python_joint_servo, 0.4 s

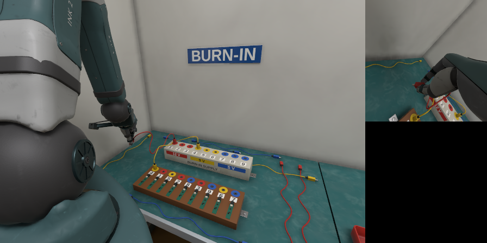R joints -49 25 139 -34 4, 353 359 176, 11 18 -98, 69 70 21, 0, tips 16 36 125, 16 58 126, 7 45 63. Torso joints 713. Base. Camera 62 -236 508, 64 66 -39, 70 -71 -6
arm.servo_j([-0.849, 0.440, 2.435, -0.589, 0.068])
arm.gripper.move(0.000)
arm.move_thumb(0.016, 0.036, 0.125)
arm.move_index(0.016, 0.058, 0.126)
arm.move_middle(0.007, 0.045, 0.063)
torso.move(0.713)
base.move(0.000, 0.000, 0.000)

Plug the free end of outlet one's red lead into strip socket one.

arm.servo_j([-0.708, 0.273, 2.476, -0.430, -0.296])
arm.move_thumb(0.018, 0.058, 0.117)
arm.move_index(0.020, 0.035, 0.117)
